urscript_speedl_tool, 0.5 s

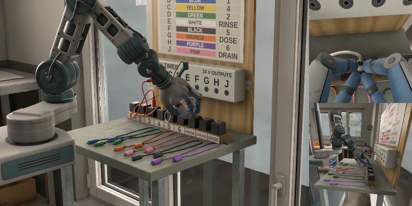R 118 437 1714, 55 72 42, 3 49 -87, 11, tips 0 -19 156, 18 0 155, 0 11 153, -11 0 153. Base. Camera 523, -1 23 97, 100 2 0

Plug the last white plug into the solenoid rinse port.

speedl(in_tool([0.000, -0.001, -0.020, 0.00, 0.00, 0.00]), a=5)
rq_move(202)
set_thumb([0.000, -0.016, 0.006])
set_index([0.020, 0.000, 0.007])
set_middle([0.000, 0.024, 0.011])
set_ring([-0.025, 0.000, 0.009])
set_base([0.000, 0.000, 0.000])
